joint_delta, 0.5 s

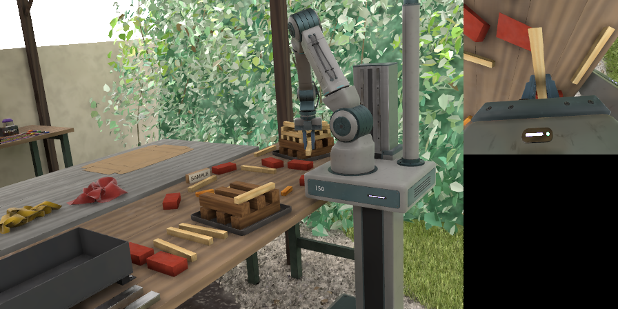R joints 95 25 -38 128 27 35 0, -174 -305 121, 0 0 -100, -45 89 0, 19. Torso joints 548. Base. Camera 1495 692 585, -74 -63 -24, -63 77 -9

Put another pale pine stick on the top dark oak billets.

R403442527526418502464493 B500500500
